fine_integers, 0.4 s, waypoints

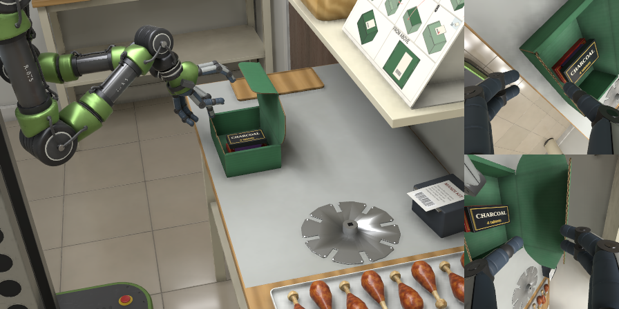R 533 -15 214, 87 14 -47, 46 8 88, 50, tips 0 -34 146, 12 33 147, -12 33 147. L 475 79 91, 41 -25 -88, 64 -61 47, 60, tips 0 39 146, 12 -38 147, -12 -38 147. Base. Camera 335 -1548 996, 11 84 -54, 98 -18 -7
53315,-1489,21409,14484,17028,10185,5034,0,-3430,14576,1152,3308,14689,-1151,3319,14667,47474,7917,9141,24720,11028,3920,5967,0,3887,14572,1152,-3800,14676,-1151,-3779,14667,0,0,0

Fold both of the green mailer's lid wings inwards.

53638,-3214,20900,16481,16139,11621,5221,0,-3456,14579,1151,3320,14682,-1151,3419,14667,48740,9172,10439,25101,9063,6151,4661,0,2874,14409,1152,-2971,14568,-1151,-2950,14559,-6,3,0
